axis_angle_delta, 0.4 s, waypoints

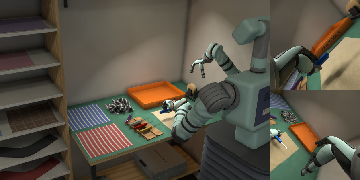R 505 -168 289, 0 0 -100, 100 0 0, 81, tips 13 -10 103, 18 89 104, 3 90 105. L 564 9 63, 44 -5 -90, -89 10 -44, 11, tips 13 -27 104, 17 -51 105, 3 -51 105. Base. Camera -649 1158 1013, 72 -53 -44, -59 -81 2

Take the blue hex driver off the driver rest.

right position: 0.0 0.0 0.0
left position: 1.2 -2.5 -1.8; rotation: -0.11 -0.70 -0.71 1.4; gripper: 0.0; thumb: 0.0 -1.6 -0.5; index: 0.0 1.0 -0.4; middle: 0.0 0.5 -0.3
